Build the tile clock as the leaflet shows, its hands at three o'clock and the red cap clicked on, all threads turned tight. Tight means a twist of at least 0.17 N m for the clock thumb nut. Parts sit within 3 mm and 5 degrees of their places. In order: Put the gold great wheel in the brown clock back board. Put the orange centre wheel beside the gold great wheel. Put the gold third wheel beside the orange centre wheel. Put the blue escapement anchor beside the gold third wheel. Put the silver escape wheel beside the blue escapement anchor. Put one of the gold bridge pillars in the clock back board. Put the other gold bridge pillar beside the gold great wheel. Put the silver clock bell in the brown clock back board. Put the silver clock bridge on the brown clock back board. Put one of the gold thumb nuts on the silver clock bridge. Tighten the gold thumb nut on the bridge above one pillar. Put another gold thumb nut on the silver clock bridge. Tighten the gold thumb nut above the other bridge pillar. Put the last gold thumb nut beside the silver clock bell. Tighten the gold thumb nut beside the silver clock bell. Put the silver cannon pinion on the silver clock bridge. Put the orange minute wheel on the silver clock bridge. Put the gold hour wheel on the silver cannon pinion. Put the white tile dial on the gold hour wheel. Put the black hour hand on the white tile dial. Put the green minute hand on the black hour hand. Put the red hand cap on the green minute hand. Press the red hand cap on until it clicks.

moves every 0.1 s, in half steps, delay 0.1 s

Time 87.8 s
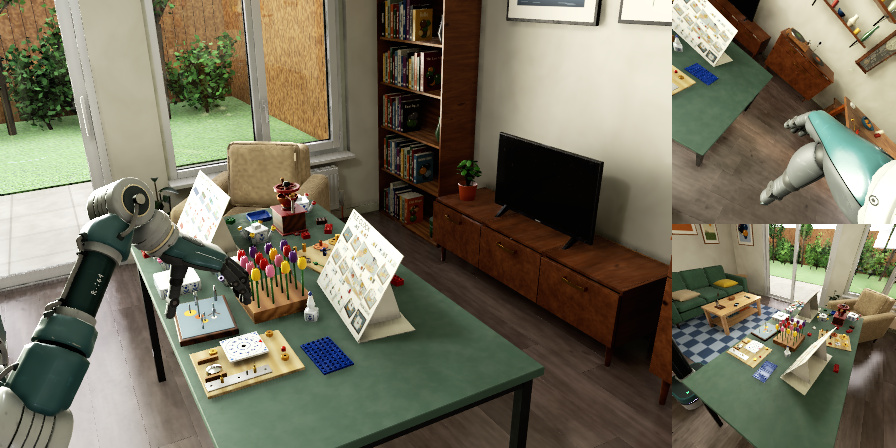C522 R441620465500600500588500547096t515488623i521606624m504606625r487607622l472604602e401619390

B517556500
B518559499
B519561499
B519564499
B520566500
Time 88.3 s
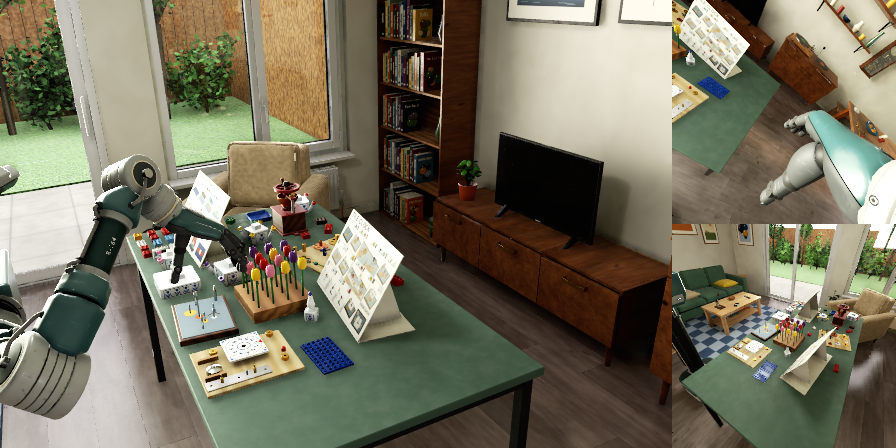C522 R435619496500600500588500547096t515488623i521606624m504606625r487607622l472604602e395619420

B521568500
B522570500
B522572499
B522573499
B522574500
